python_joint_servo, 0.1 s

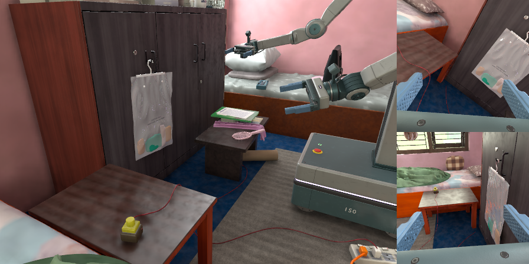R joints 35 3 41 88 -82 73, 698 -70 346, 16 98 -10, 99 -16 5, 110. L joints -50 34 104 -98 -35 -20, 285 499 280, 92 32 -24, 39 -85 36, 110. Torso joints 657. Camera 110 1408 533, 45 -80 -39, -87 -49 -1
right.servo_j([0.604, 0.050, 0.722, 1.543, -1.424, 1.281])
right.gripper.move(0.110)
left.servo_j([-0.869, 0.591, 1.810, -1.718, -0.615, -0.343])
left.gripper.move(0.110)
torso.move(0.657)

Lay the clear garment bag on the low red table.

right.servo_j([0.607, 0.050, 0.711, 1.545, -1.424, 1.273])
left.servo_j([-0.866, 0.587, 1.803, -1.726, -0.612, -0.337])
torso.move(0.633)
